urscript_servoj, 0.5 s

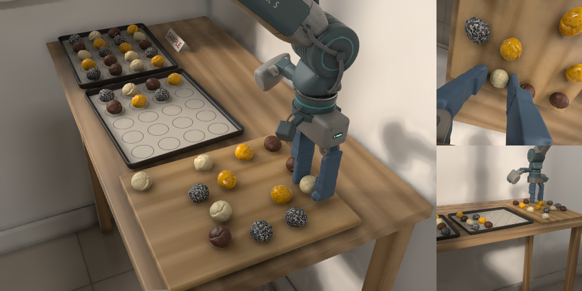R joints 7 77 52 0 52 -11, 747 -83 29, -1 0 -100, -8 100 0, 42. Torso joints 267. Camera 353 -584 555, 34 73 -59, 91 -42 0
servoj([0.1137, 1.3442, 0.9061, -0.0041, 0.8989, -0.1869])
rq_move(137)
set_torso([0.267])

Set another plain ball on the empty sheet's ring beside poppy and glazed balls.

servoj([0.1148, 1.3448, 0.9050, -0.0039, 0.8992, -0.1878])
rq_move(194)
